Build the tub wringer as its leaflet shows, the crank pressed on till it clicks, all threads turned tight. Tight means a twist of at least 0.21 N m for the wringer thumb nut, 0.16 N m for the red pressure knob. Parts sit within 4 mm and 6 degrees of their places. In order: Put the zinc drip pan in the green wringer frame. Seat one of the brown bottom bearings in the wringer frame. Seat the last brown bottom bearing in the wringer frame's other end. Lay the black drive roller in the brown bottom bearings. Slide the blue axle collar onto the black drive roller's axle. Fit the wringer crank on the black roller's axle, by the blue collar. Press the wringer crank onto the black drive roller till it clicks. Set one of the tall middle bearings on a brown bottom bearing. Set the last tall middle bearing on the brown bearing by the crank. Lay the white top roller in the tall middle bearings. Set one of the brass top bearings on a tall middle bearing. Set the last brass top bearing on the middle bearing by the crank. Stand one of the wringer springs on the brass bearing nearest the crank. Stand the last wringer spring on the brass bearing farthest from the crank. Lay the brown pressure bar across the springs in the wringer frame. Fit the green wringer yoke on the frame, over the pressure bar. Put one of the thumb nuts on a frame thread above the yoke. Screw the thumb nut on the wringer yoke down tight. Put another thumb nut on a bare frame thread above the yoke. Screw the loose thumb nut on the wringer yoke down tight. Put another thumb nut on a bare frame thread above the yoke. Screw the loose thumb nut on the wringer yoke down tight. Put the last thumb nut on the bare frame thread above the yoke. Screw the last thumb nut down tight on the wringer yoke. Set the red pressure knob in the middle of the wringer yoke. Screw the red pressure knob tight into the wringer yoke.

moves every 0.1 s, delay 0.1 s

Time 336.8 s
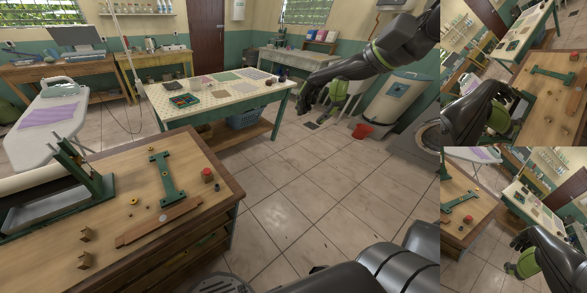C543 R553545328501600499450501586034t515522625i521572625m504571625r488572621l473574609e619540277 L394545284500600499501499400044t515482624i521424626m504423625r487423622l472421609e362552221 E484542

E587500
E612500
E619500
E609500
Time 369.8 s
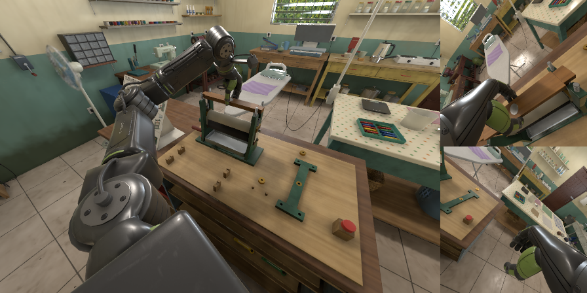C543 R612545221499600499554501584034t515522625i521572625m504571625r488572621l473574609e596540139 L507565392487599499447492416035t515480624i524430625m507430625r490457556l478459551e436548345 E548542

L500506499
L500503499
hold
hold
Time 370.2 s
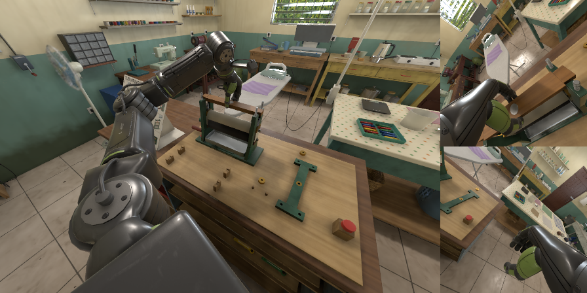C543 R612545221499600499554501584034t515522625i521572625m504571625r488572621l473574609e596540139 L507568392487599499447492416035t515480624i524430625m507430625r490457556l478459551e436548345 E548542

L499504498
L499509498
L499512499
L499511500t501486497i499508498m499506498
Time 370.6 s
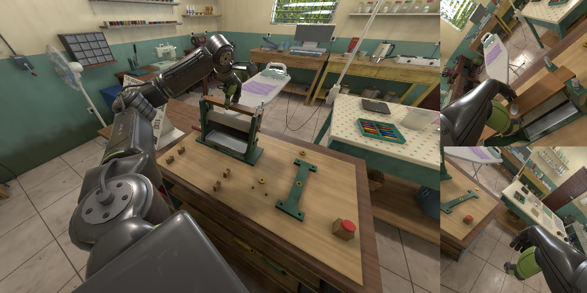C543 R612545221499600499554501584034t515522625i521572625m504571625r488572621l473574609e596540139 L507570392487599499447492416035t515480624i524430625m507430625r490457556l478459551e435549345 E548542

L499506499t500495499i500503499m500502499
L500501498t500501500i500499500m500499500
Lt500503500i500497500m500497500
Lt500505500i500495500m500495500
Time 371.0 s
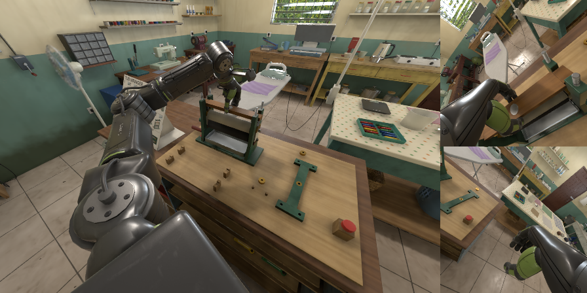C543 R612545221499600499554501584034t515522625i521572625m504571625r488572621l473574609e596540139 L507574392487599499447492416037t515481624i524429625m507429625r490457556l478459551e434550344 E548542

Lt500507500i500491500m500492500r500502504l500500503
Lt500503500i500493500r500501504l500501503
Li500497500r500502507l501502506
Lt500498500m500499500
